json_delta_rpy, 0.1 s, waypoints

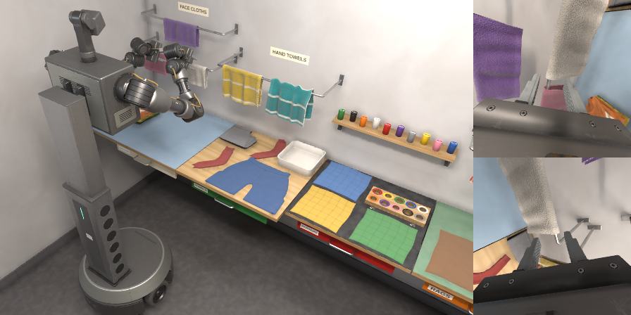R 640 -82 1298, 81 4 -58, 59 -3 81, 45. L 644 126 1292, 86 -4 -51, -51 2 -86, 45. Base. Camera -884 -1322 2112, 68 42 -60, 54 -84 3

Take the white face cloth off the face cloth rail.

{"right": {"position": {"x": 24.6, "y": 0.5, "z": -0.9}, "rotation": {"roll": 0.9, "pitch": 9.6, "yaw": 0.6}}, "left": {"position": {"x": 22.3, "y": 7.6, "z": -6.7}, "rotation": {"roll": 0.3, "pitch": -0.7, "yaw": 0.3}}, "base": {"forward": 0.1, "left": 0.0, "turn_left": 0.0}}
